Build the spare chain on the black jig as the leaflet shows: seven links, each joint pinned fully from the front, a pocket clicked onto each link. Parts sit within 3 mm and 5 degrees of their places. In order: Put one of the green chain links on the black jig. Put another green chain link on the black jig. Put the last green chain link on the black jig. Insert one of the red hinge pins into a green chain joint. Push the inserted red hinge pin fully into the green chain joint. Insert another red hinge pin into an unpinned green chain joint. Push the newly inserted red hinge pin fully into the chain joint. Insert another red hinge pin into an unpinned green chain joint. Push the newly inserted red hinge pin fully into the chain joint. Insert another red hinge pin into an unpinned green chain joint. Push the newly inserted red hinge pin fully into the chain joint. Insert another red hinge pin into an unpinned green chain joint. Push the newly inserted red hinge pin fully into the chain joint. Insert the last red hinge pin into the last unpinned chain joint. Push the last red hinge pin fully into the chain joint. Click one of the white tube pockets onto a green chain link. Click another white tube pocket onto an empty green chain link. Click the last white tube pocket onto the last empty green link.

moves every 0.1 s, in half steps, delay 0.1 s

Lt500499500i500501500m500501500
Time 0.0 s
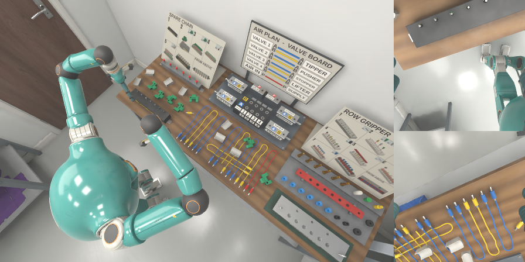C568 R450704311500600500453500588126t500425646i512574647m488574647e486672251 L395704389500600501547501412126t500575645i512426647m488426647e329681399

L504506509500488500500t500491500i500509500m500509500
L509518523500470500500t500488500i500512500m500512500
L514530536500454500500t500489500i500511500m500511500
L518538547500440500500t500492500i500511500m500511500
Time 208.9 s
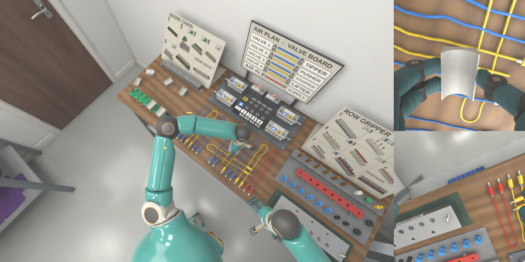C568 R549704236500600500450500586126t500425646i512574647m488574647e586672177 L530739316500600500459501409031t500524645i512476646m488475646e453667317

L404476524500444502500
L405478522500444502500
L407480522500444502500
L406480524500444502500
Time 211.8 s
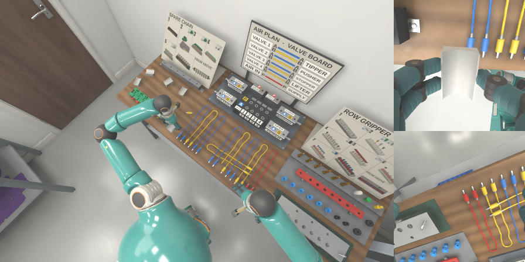C568 R532704252500600500450500586126t500425646i512574647m488574647e569672195 L449729348499600500577500437031t500524645i512476646m488476646e381692325

B491536500
B490537500
B490537500
B491538500
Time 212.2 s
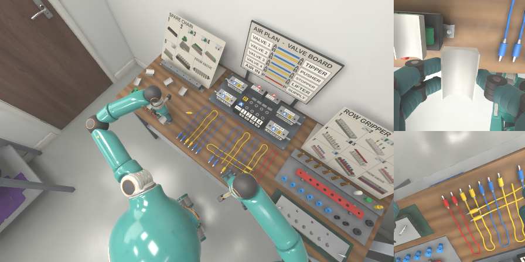C568 R521704264500600500450500586126t500425646i512574647m488574647e557672207 L438729360500600500577500437031t500524645i512476646m488476646e369692337

B491538501
B491537501
B491536500
B491535500
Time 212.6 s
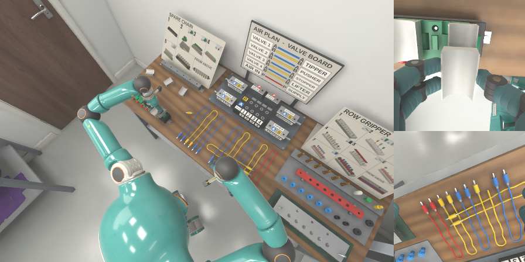C568 R508704277500600500449500586126t500425646i512574647m488574647e545672219 L425729372500600499577500437031t500524645i512476646m488476646e357692349

B491534500
B492532500
B492530500
B493527500
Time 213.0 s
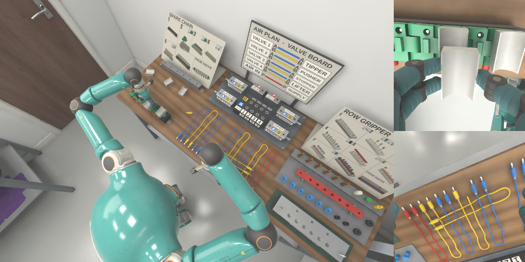C568 R497704287500600500449500586126t500425646i512574647m488574647e535672230 L414729383500600499577500437031t500524645i512476646m488476646e346692359

B494524500
B495522501
B495519501
B496515500
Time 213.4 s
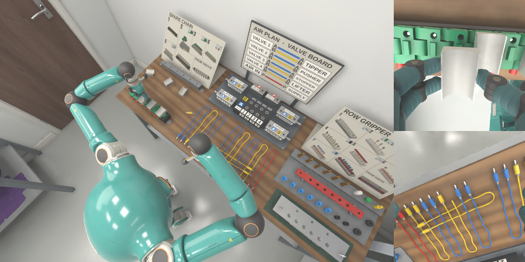C568 R491704294500600500449500586126t500425646i512574647m488574647e529672236 L408729390500600499578500437031t500524645i512476646m488476646e340692365

B497511500
B498508500
hold
hold
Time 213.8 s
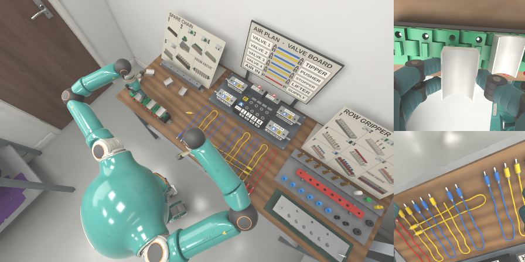C568 R486704298500600500449500586126t500425646i512574647m488574647e525672240 L403729394500600499578500437031t500524645i512476646m488476646e336692369

hold
L499512506
L495526513
L495530513
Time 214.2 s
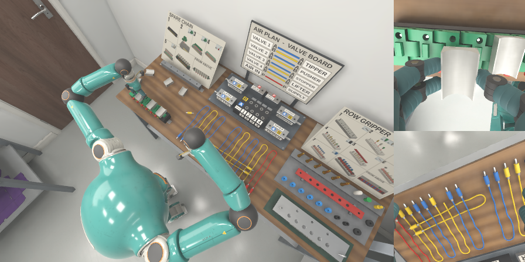C568 R487704298500600500449500586126t500425646i512574647m488574647e525672240 L403730395499600500577500437031t500524645i512476646m488476646e336692369

L496524509
L499512504
L500504500
hold
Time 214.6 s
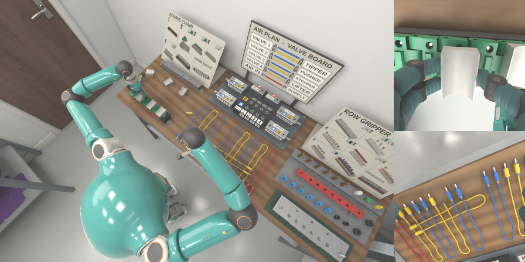C568 R487704298500600500449500586126t500425646i512574647m488574647e525672240 L403735397499600499578500437031t500524645i512476646m488476646e335693368

hold
L501504504500502502500
L503508507497506503500
L503514505
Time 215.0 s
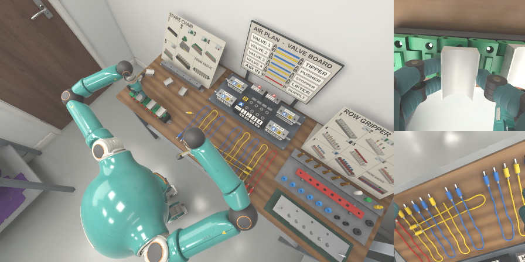C568 R487704298500600500449500586126t500425646i512574647m488574647e525672240 L403736397498600499577501436031t500524645i512476646m488476646e336692369

L502518502
L500518500
L500516500
L500512500
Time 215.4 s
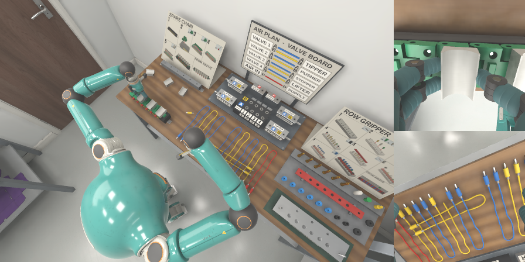C568 R487704298500600500449500586126t500425646i512574647m488574647e525672240 L403739398498600498576501435031t500524645i512476646m488476646e336693369

L500510500
hold
hold
L502502502
L502496502
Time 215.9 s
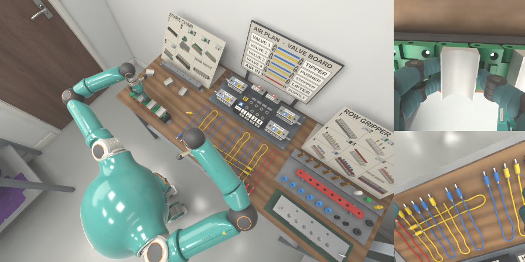C568 R486704298500600500449500586126t500425646i512574647m488574647e525672240 L403740398498600498576501435031t500524645i512476646m488476646e336693369

hold
hold
hold
L500498500t500494498i500505499m500505499
Lt500501500i500501500m500501500
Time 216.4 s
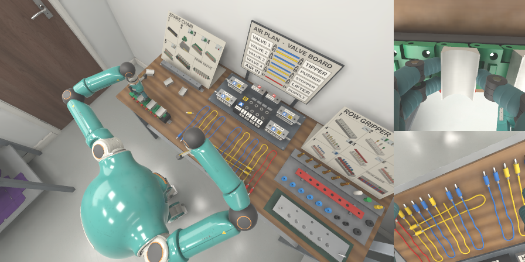C568 R487704298500600500449500586126t500425646i512574647m488574647e525672240 L403739398498600498576501435032t500524645i512475646m488475646e336693369

L500498500t500501500i500499500m500499500
L502494500t500502500i500497500m500497500
L505476505500494500500t500503500i500496500m500496500
L511460515500486502500t500508500i500492500m500492500
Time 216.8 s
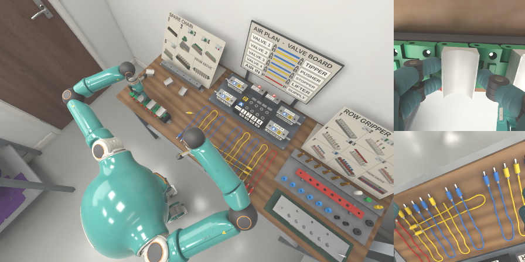C568 R487704298500600500449500586126t500425646i512574647m488574647e525672240 L403737398498600498577500436037t500528645i512473646m488473647e337692369

L529468535500464502500t500516500i500485500m500485500
L549488556502442502500
L557504566502432502500
L558514568504430501500
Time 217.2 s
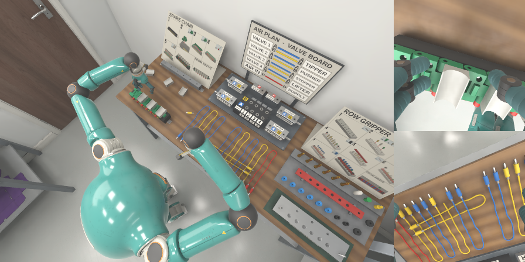C568 R487704298500600500449500586126t500425646i512574647m488574647e525672240 L413733409497600497595502470066t500542645i512459647m488459647e348686376

L556518568504430501500
L554520568503430503500
L556522568503430503500
L556526568504432501500
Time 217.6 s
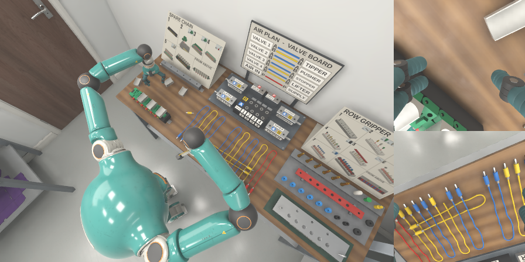C568 R486704298500600500449500586126t500425646i512574647m488574647e525672240 L425737424497600498597504523068t500543645i512458646m488458647e367677381

L555534566502434500500
L550540558502438500500
L534542540504458501500
L518538522504478499500
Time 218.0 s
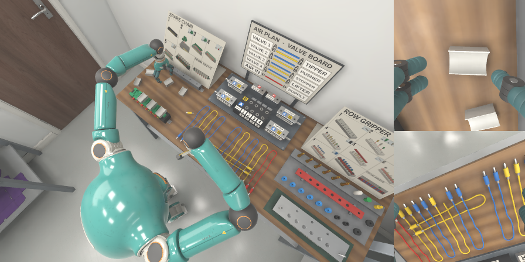C568 R487704298500600500449500586126t500425646i512574647m488574647e525672240 L436745436497600498579504562068t500543645i512458646m488458647e387676382

L504522509502490498500
L500508502
hold
hold
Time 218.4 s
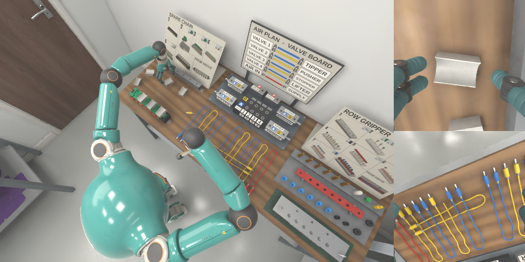C568 R486704298500600500449500586126t500425646i512574647m488574647e525672240 L436748437498600498576503565068t500543645i512458646m488458647e389677383

L501516496500504500500
L500534492498506500500
L500540492
L498534498
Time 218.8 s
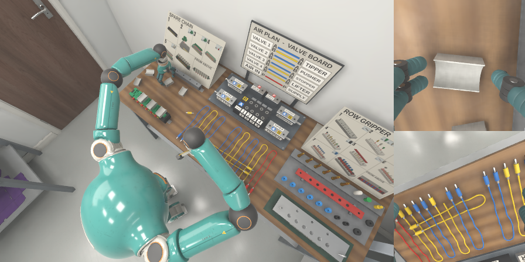C568 R487704298500600500449500586126t500425646i512574647m488574647e525672240 L437754436498600498578503563068t500543645i512458646m488458647e389678383

L500520500
L500506500
hold
hold
L500504500t500495500i500505500m500505500e508496500
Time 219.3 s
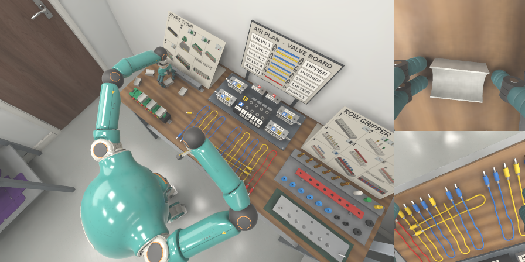C568 R487704298500600500449500586126t500425646i512574647m488574647e525672240 L436757436498600498578503563068t500543645i512458646m488458647e390678383

Le511492498
Lt500495500i500505500m500505500
L498504500500500502500t500495500i500505500m500505500
Lt500495500i500505500m500505500
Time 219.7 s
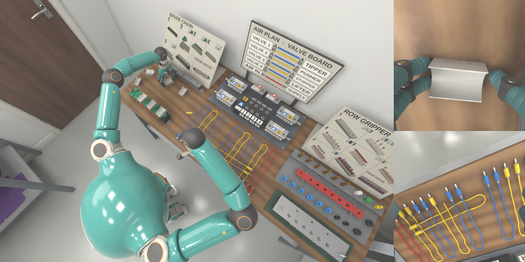C568 R487704298500600500449500586126t500425646i512574647m488574647e525672240 L437757436498600498578502563060t500540645i512463646m488463647e391677383

Li500505500m500505500
Lt500495500i500505500m500505500
Lt500495500i500505500m500505500
Lt500499500i500501500m500501500
Lt500496500i500502500m500502500
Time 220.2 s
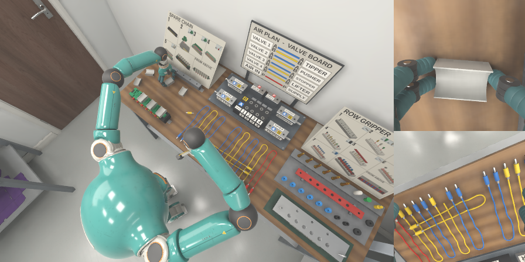C568 R487704298500600500449500586126t500425646i512574647m488574647e525672240 L437757436498600498578502563052t500538645i512469646m488469647e391677383

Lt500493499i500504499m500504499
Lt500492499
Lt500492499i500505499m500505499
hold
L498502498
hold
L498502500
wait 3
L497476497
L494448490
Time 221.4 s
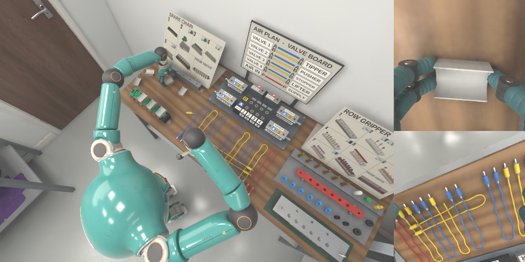C568 R487704298500600500449500586126t500425646i512574647m488574647e525672240 L437756436498600498578503563052t500538645i512469646m488469647e390676383

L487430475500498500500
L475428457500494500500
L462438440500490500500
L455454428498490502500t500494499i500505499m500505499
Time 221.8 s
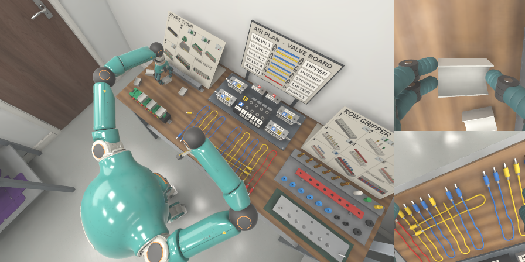C568 R487704298500600500449500586126t500425646i512574647m488574647e525672240 L432741429498600499576502565043t500533645i512472646m488472646e374674381

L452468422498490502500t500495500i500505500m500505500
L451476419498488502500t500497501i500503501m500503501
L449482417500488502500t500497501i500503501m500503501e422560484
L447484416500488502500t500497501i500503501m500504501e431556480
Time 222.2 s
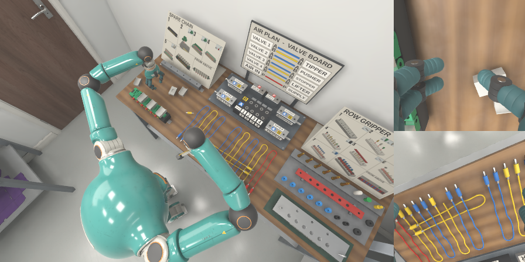C568 R487704298500600500449500586126t500425646i512574647m488574647e525672240 L421734412498600498569502572034t500528645i512476646m488476646e354687379

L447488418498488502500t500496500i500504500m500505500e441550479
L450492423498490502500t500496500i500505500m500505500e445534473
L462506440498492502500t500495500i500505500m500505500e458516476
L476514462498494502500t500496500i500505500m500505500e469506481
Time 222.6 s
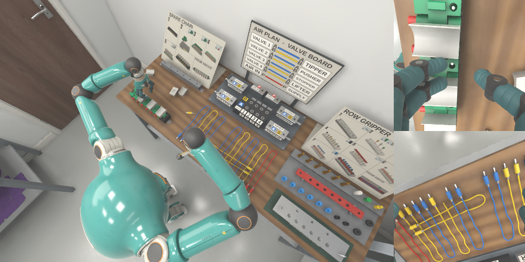C568 R487704298500600500449500586126t500425646i512574647m488574647e525672240 L410732395498600499563502577025t500523645i512481647m488481647e342696373

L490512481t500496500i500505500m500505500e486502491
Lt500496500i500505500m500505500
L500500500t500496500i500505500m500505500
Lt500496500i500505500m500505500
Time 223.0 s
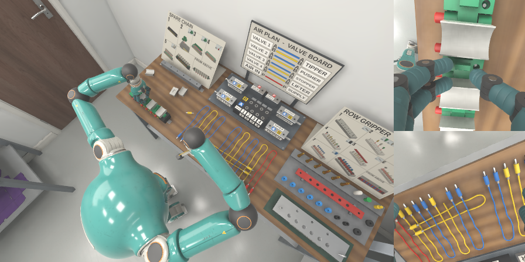C568 R487704298500600500449500586126t500425646i512574647m488574647e525672240 L408734391498600498562502579014t500518645i512487647m488487647e340696372

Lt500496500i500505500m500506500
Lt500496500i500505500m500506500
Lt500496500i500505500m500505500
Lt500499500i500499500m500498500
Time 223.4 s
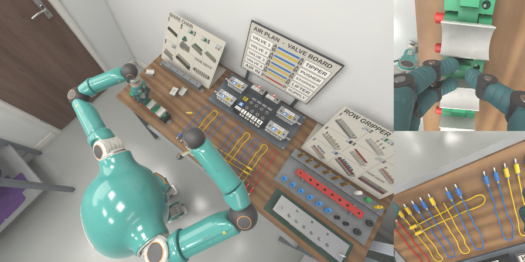C568 R487704298500600500449500586126t500425646i512574647m488574647e525672240 L408734391498600498562503579003t500513645i512492647m488493647e340696372

L514496509500498502500t500509501i500486500m500485500
L534490520503496505500t500518501i500479500m500479500
L558490532506492508500t500524500i500476500m500477500
L576496544508490510500t500522500i500476500m500476500
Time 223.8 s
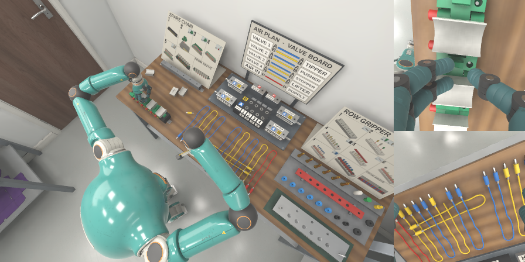C568 R486704298500600500449500586126t500425646i512574647m488574647e525672240 L413733394495600499560503580028t500525646i512479647m488479647e348690376

L585500550508488512500t500514499
L586502548510488510500
L586508548512488511500
L583516549510488510500
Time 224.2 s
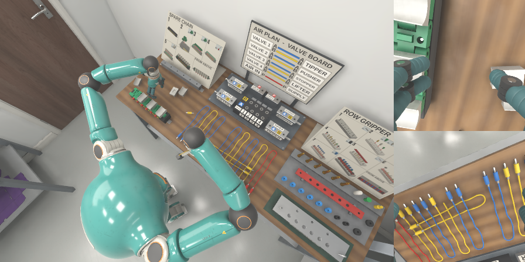C568 R487704298500600500449500586126t500425646i512574647m488574647e525672240 L429733404487599504553503585064t500542646i512460647m488460647e365678380

L576532544510490508500i500499500e609472500
L563552537509492506500
L540558523505494503500
L518550512504498501500
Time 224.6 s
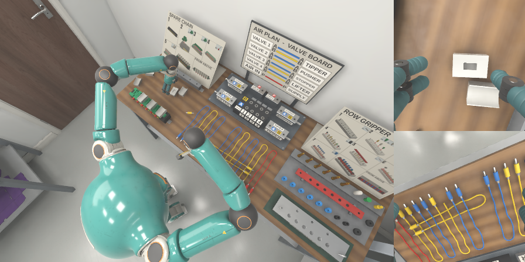C568 R487704298500600500449500586126t500425646i512574647m488574647e525672240 L447741414479597509546501589066t500543645i512459647m488459647e392671380

L505532503
L500512500
hold
hold
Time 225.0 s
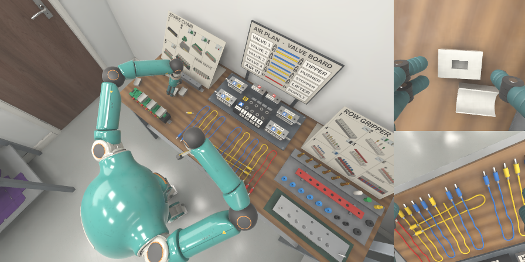C568 R486704298500600500449500586126t500425646i512574647m488574647e525672240 L449747415479597510545500589066t500543645i512459647m488459647e394671380

L497516503
L497532505502502500500
L495536505
L493528503
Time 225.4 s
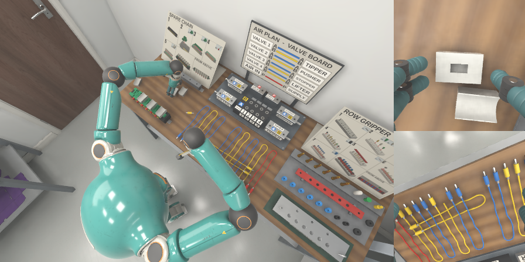C568 R487704298500600500449500586126t500425646i512574647m488574647e525672240 L448752415479597511546500589066t500543645i512459647m488459647e395672381

L495516503
L498506502
hold
hold
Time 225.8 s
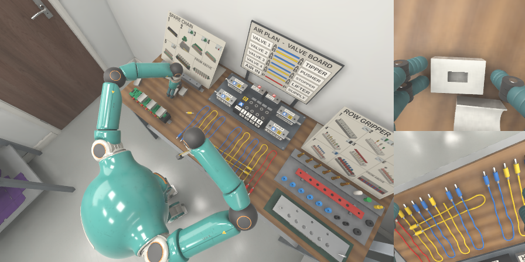C568 R487704298500600500449500586126t500425646i512574647m488574647e525672240 L447755416479597512546500589066t500543645i512459647m488459647e395673381

L502500498t500496500i500504500m500504500
Lt500495500i500505500m500505500
Lt500495500i500505500
Lt500495500i500505500m500505500
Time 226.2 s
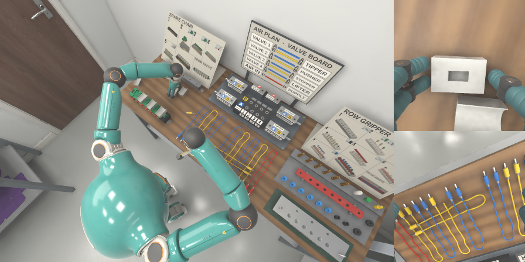C568 R487704298500600500449500586126t500425646i512574647m488574647e525672240 L447755416479597512546500589058t500538645i512463647m488463647e395673381

Lt500495500i500505500m500505500
Lt500495500i500505500m500505500
Lt500499500i500501500m500501500
Lt500496499i500503499m500503499
Lt500493499i500505499m500505499
hold
Lt500493499i500505499m500506499
Lt500493499i500506499
L498500500498500498500
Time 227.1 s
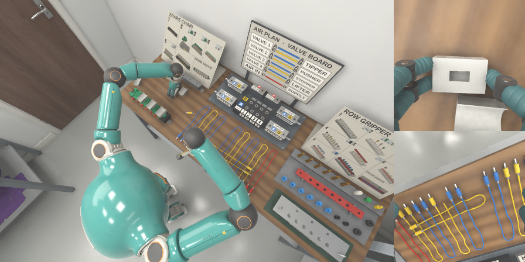C568 R487704298500600500449500586126t500425646i512574647m488574647e525672240 L447755416479597512546500589052t500535645i512466647m488466647e395673381

L496496501492500488500
L493494503487500477500
L491494504484500470500
L488496506483500467500
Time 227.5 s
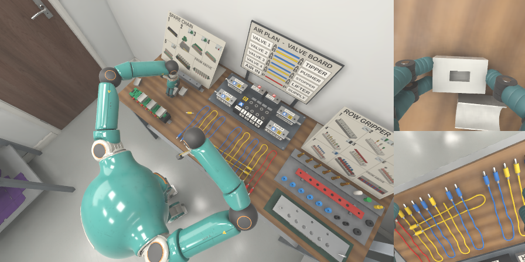C568 R487704298500600500449500586126t500425646i512574647m488574647e525672240 L446754416494600503546500589052t500535645i512466647m488466647e386674382

L490496506483500467500
L490496506484500470500
L488496506484498470500
L488498506482498469500
